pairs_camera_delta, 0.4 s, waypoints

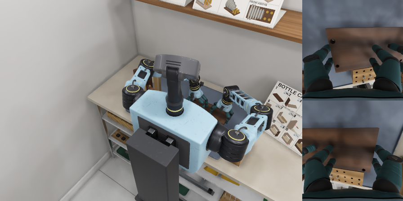R 418 88 1587, -8 61 79, 79 52 -33, 93, tips 19 -53 131, 19 56 130, -19 57 131, -19 -53 131. L 297 28 1659, 24 76 60, 76 24 -61, 93, tips 19 53 131, 19 -56 131, -19 -56 130, -19 53 131. Base. Camera 1291, -8 -70 -71

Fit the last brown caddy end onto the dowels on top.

R: position x=-6 y=-18 z=-14 rotation rx=+0.2 ry=-0.5 rz=+0.2 grip=-15 thumb thumb_x=+0 thumb_y=+0 thumb_z=+0 index index_x=+0 index_y=-16 index_z=+2 middle middle_x=+0 middle_y=-17 middle_z=+2 ring ring_x=+0 ring_y=+0 ring_z=+0 | L: position x=+2 y=-14 z=-18 rotation rx=-0.4 ry=+0.4 rz=+0.0 grip=-15 thumb thumb_x=+0 thumb_y=+0 thumb_z=+0 index index_x=+0 index_y=+17 index_z=+2 middle middle_x=+0 middle_y=+16 middle_z=+2 ring ring_x=+0 ring_y=+0 ring_z=+0 | base forward=+0 left=+0 turn_left=+0.0
